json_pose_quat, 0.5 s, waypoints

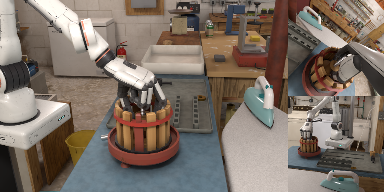R 633 -58 144, 9 4 -100, 97 22 9, 47, tips 20 32 177, 34 102 178, 9 100 178, -14 61 79, -31 60 72. Base. Camera 941 -816 538, -34 86 -38, 93 36 -2
{"arm": {"position": [0.633, -0.058, 0.144], "rotation": [0.022, 0.625, 0.779, 0.041], "gripper": 0.047, "thumb": [0.020, 0.032, 0.177], "index": [0.034, 0.102, 0.178], "middle": [0.009, 0.100, 0.178], "ring": [-0.014, 0.061, 0.079], "little": [-0.031, 0.060, 0.072]}, "base": [0.000, 0.000, 0.000]}

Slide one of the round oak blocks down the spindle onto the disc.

{"arm": {"position": [0.633, -0.058, 0.143], "gripper": 0.058, "thumb": [0.021, 0.026, 0.177], "index": [0.034, 0.106, 0.178], "middle": [0.009, 0.108, 0.178], "ring": [-0.014, 0.057, 0.089], "little": [-0.031, 0.056, 0.081]}}
